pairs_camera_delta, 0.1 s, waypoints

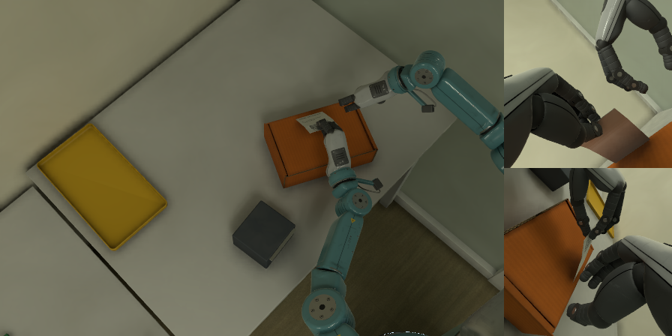R 269 -165 1447, -17 7 98, -94 28 -18, 34, tips 15 22 124, 21 71 125, 4 72 125. L 183 -99 1421, -25 -51 82, 18 81 55, 0, tips 15 -40 124, 21 -51 124, 4 -52 125. Base. Camera 2180, -1 -40 -92

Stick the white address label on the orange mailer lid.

R: position x=+0 y=+0 z=-1 rotation rx=-0.5 ry=-0.5 rz=+0.9 grip=-1 thumb thumb_x=+0 thumb_y=+0 thumb_z=+0 middle middle_x=+0 middle_y=+0 middle_z=+0 | L: position x=+6 y=+28 z=+24 rotation rx=+3.2 ry=-0.8 rz=+0.5 thumb thumb_x=+1 thumb_y=-6 thumb_z=-3 index index_x=+0 index_y=+5 index_z=-2 middle middle_x=+1 middle_y=+3 middle_z=-1 | base forward=+0 left=-1 turn_left=+0.0
